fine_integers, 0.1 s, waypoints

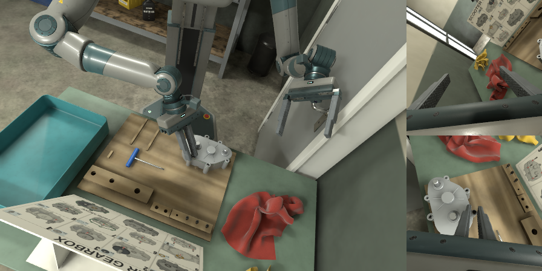R 622 -4 77, 41 37 -83, 67 -74 0, 16. L 643 288 268, 88 -32 -36, -48 -55 -68, 128. Base. Camera 1041 -103 757, -58 17 -79, 4 98 18
62250,-397,7698,-26362,-10124,-7897,1633,64292,28829,26797,-19973,13185,-15943,12800,0,0,0

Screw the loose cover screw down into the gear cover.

62239,-450,7908,-26315,-15247,-2721,1632,64272,28784,26829,-19998,13197,-15924,12800,5,-3,2
